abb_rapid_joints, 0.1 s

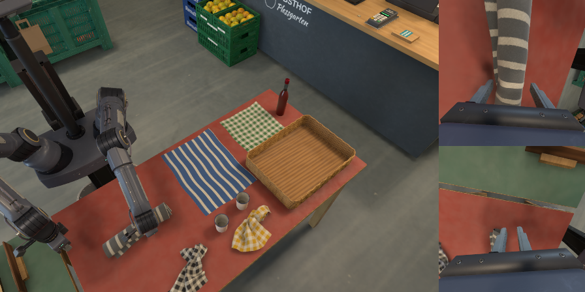R joints 3 33 6 90 -27 61 91, 508 -236 172, -1 0 -100, -97 -25 0, 22. L joints -24 83 -33 40 -160 -92 99, 551 35 45, -44 0 -90, -90 1 44, 80. Torso joints 534. Base. Camera 1118 1 1216, -47 36 -80, 62 78 -1
T_ROB_R: MoveAbsJ [3.2,32.9,5.7,89.9,-26.7,60.9,91.1], vmax, fine, tool0;
T_ROB_R: g_MoveTo 22.2;
T_ROB_L: MoveAbsJ [-24.2,82.7,-33.3,40.1,-160.3,-91.8,98.8], vmax, fine, tool0;
T_ROB_L: g_MoveTo 80.1;
Set_torso [534.4];
Set_base [0.0,0.0,0.0];

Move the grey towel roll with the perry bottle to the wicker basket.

T_ROB_R: MoveAbsJ [3.2,32.8,5.8,89.8,-26.7,61.1,91.1], vmax, fine, tool0;
T_ROB_L: MoveAbsJ [-31.4,77.5,-39.7,54.8,-155.6,-78.1,94.6], vmax, fine, tool0;
T_ROB_L: g_MoveTo 79.9;
Set_torso [533.3];
